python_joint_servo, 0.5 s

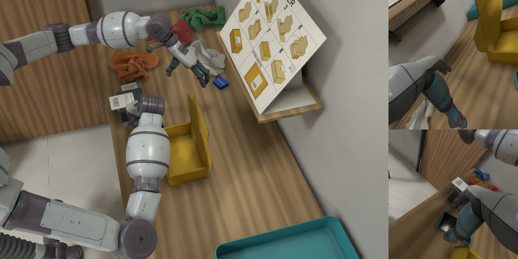R joints 78 18 -66 106 74 -75 -30, 537 182 52, 0 0 -100, -25 97 0, 80, tips 21 8 154, 30 108 154, 6 108 154. L joints 70 54 -36 97 72 -67 -12, 776 334 119, 2 1 -100, -79 61 -1, 119, tips 21 23 146, 29 -138 148, 5 -139 149. Torso joints 441. Base. Camera 501 -813 1239, 16 61 -78, 96 -26 0
right.servo_j([1.360, 0.315, -1.148, 1.842, 1.291, -1.307, -0.523])
right.gripper.move(0.080)
right.move_thumb(0.021, 0.008, 0.154)
right.move_index(0.030, 0.108, 0.154)
right.move_middle(0.006, 0.108, 0.154)
left.servo_j([1.214, 0.943, -0.628, 1.689, 1.249, -1.171, -0.205])
left.gripper.move(0.119)
left.move_thumb(0.021, 0.023, 0.146)
left.move_index(0.029, -0.138, 0.148)
left.move_middle(0.005, -0.139, 0.149)
torso.move(0.441)
base.move(0.000, 0.000, 0.000)

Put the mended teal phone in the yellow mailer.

right.servo_j([1.329, 0.315, -1.161, 1.812, 1.284, -1.279, -0.574])
right.move_middle(0.006, 0.109, 0.154)
left.servo_j([1.389, 0.753, -0.676, 1.250, 1.366, -1.212, -0.807])
left.gripper.move(0.105)
left.move_thumb(0.021, 0.005, 0.153)
left.move_index(0.030, -0.118, 0.154)
left.move_middle(0.005, -0.118, 0.154)
base.move(0.000, 0.000, -0.001)
